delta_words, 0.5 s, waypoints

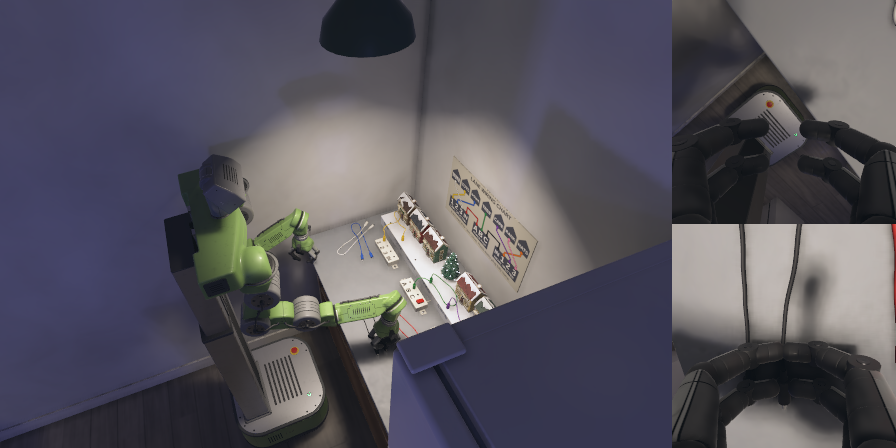R 78 1531 848, -15 99 -6, 93 16 33, 0, tips 19 -6 132, 18 6 131, -18 11 130, -18 -12 130. L -236 1480 1248, -1 100 0, 95 1 -32, 25, tips 18 20 131, 18 -21 131, -18 -21 131, -18 21 130. Base. Camera 1532, -5 71 70, 100 7 0

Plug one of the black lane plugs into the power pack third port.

R right 23 up 87 away 24 tipaway 3 cw 8 tipright 1 open 1t500521482i500471473m500473478r500529478 L right 0 open 1i500500500m500500500r500500500 B500500500
